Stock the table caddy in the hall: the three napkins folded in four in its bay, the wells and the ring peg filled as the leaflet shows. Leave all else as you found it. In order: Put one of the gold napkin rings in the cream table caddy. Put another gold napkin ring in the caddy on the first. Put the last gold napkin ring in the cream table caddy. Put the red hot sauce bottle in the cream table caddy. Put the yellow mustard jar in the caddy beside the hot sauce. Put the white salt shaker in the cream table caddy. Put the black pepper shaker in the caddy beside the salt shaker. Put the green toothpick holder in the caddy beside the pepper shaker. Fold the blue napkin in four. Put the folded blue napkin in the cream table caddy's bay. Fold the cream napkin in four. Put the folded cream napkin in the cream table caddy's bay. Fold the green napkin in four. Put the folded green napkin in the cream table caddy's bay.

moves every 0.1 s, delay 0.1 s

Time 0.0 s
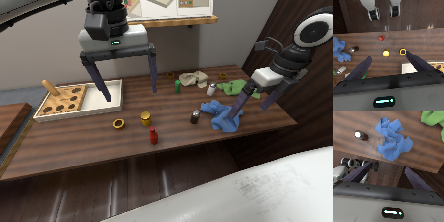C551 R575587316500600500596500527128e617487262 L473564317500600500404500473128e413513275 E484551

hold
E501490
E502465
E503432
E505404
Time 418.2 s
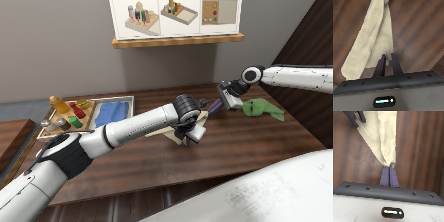C549 R553620347464593509489486598002e622533286 L521623312512598518578502438016e444567274 E481549

L503504497499500500494
L502505497
L502504497499500500497
L503504497
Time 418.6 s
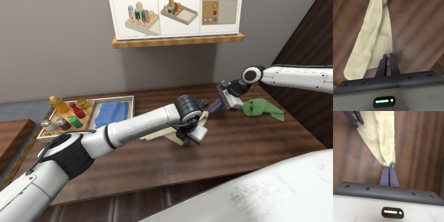C549 R553620347464593509489486598002e622533286 L522623311512598517578502438011e444567274 E481549

L503505497
L502504497
L502504497
hold
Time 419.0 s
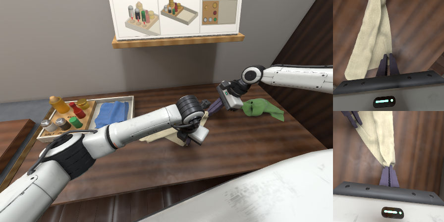C549 R553620347464593509489486598002e622533286 L523623311512598517578502438008e445567274 E481549

hold
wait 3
L500500500
L501499499
L501496499
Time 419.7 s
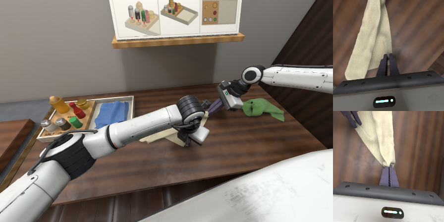C549 R553620347464593509489486598002e622533286 L523623310512598517578501437007e445567274 E481549

L500490499500500499495
L500487500
L500488500
L500491500
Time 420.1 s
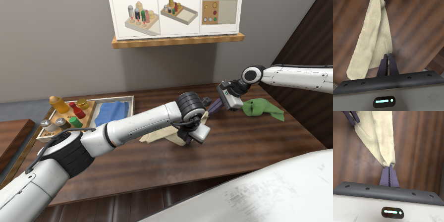C549 R553620347464593509489486598002e622533285 L523619310513598517578501438003e445566274 E481549

L500494501
L500497501
L500499500
hold
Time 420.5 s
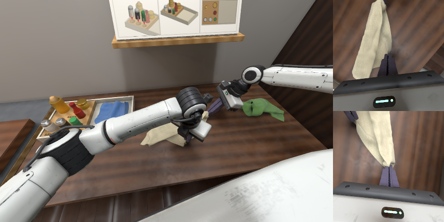C549 R553620347464593509489486598002e622533285 L523616310513598517578501437002e445565275 E481549

hold
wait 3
R500496498500499500500 L498497499500501500500
R500492495500498500500 L496493498500502499500
R499485491500497500500 L492487497500504499500
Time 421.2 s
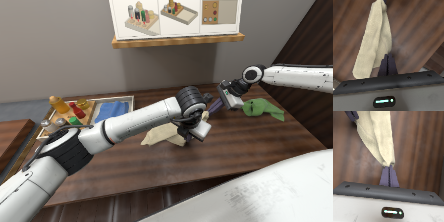C549 R553619346464593508488486598002e622533285 L523615310513598517577500437002e444564275 E481549

R499479488500496499500 L489482497499507498500
R499475486500495499500 L488478496499508497500
R499474484500494499500 L487477495500509498500
R499473484500494499500 L487477495500509498500
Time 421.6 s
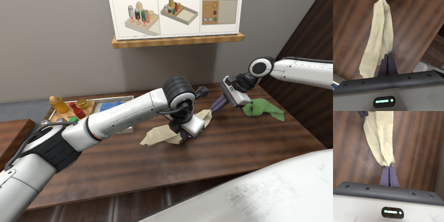C549 R553609341464593507481486597002e625532281 L518607308518597515570498429002e438562275 E481549

R499472484500494499500 L486476495499509497500
R499473484500494499500 L486476495499509497500
R499473484499495500500 L486477495499509498500e487495499
R497473483499496500500 L486476495500509499500e486491500
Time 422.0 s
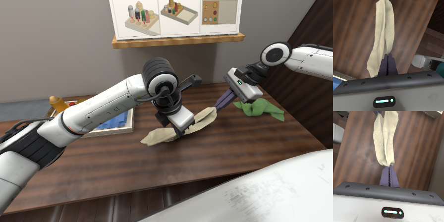C549 R552595333465594504472486595002e628532276 L511595306525596511558494419002e429559275 E481549

R496474483498498500500 L487475494501509498500e481481501
R495474483498500500500 L486475494501508498500e482480501
R494474483498502500500 L486475494501508499500e483485499
R494475483497503501500 L486475494502508499500e483479499
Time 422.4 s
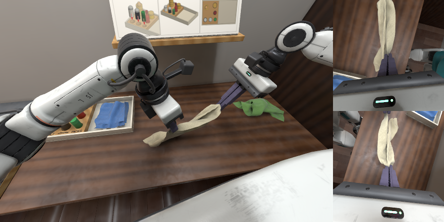C549 R550585326465594502471487595002e629532274 L505585303528595510548495413002e422553276 E481549

R493474483497503501500 L486474495503508499500e482477498
R493474483497503501500 L486474495502509499500e484483497
R493474483497503501500 L485474494502509499500e485486496
R493475483497503501500 L485474494502508499500e484480495
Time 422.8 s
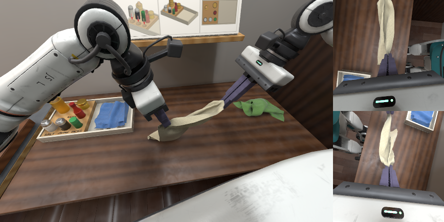C549 R547572317464593500477491597002e629530273 L498572301532594510535498406002e413543274 E481549

R493474482498503500500 L486474494502508499500e483478494
R493474482498503500500 L486474494502508499500
R493475483497502501500 L486475494502508499500
R494476485497502501500 L487476495502508499500
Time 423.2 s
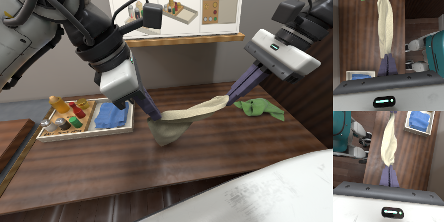C549 R544561310463593500482493598002e628528274 L493561298534594509525501403002e408536272 E481549

R495479486497503501500 L488479496502507499500e487482492
R496485489 L491484497502505499500e488481492
R497490493 L495490497
R499495497 L498496499500501500500
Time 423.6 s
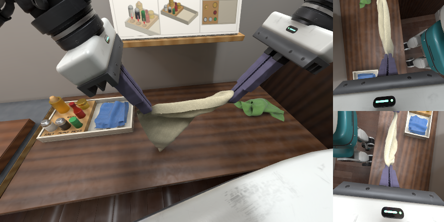C549 R542553305462593498485496599002e627526276 L488553297536593509516504401002e403529269 E481549

hold
hold
R500500500500501500500
hold
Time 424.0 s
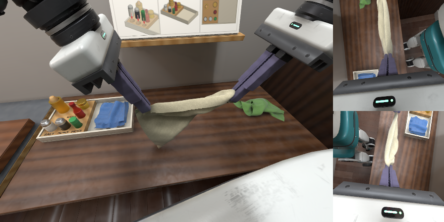C549 R542552304462593498485496599002e627525276 L488552296536593509515503401002e403529269 E481549

hold
hold
hold
hold
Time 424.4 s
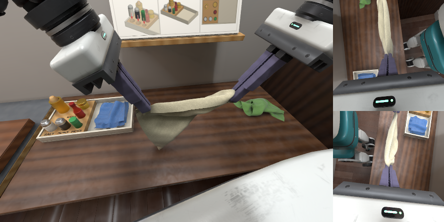C549 R542552304462593498486496599002e627525276 L488552296536593509515503401002e403529269 E481549

hold
hold
hold
hold
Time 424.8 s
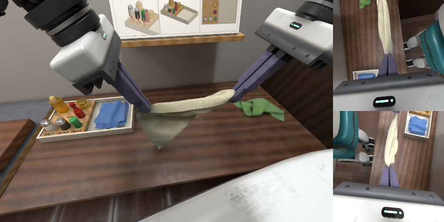C549 R542552304462593498485496599002e627525276 L488552296536593509515503401002e403529269 E481549

hold
hold
R499498502 L501503502500500498500
R497495504 L502508504501501495500
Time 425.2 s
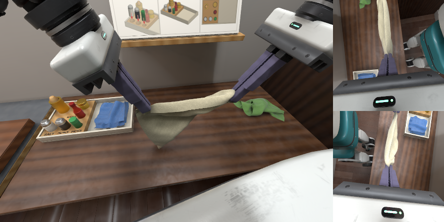C549 R542552305462593498485496599002e627525276 L488552297537593509515503401002e403529269 E481549

R496491506500500501500 L503514507501501490500
R495488508e496490505 L504519510501500487500
R494486510501500501500 L505521512501500485500
R493485510501500501500 L506522512502501483500
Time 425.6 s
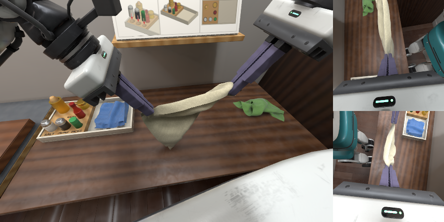C549 R540548308461592498485496599002e625523278 L489560300551586510515502401002e398539266 E481549

R493485510501500502500 L506523512502501483500
R493484510501500502500 L507522512502500483500
R493485510 L509519512502499483500
R492487509501500501500 L512517512502499484500
